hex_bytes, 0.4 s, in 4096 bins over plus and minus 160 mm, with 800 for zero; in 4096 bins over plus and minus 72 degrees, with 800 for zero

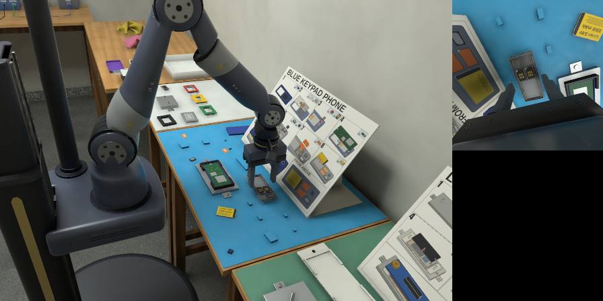R 145 623 807, 5 100 0, -94 4 -34, 59. Base. Camera 1460, 4 55 84, 100 -7 0

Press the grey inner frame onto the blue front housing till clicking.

7FD7E98AD7C77E8800933800800800
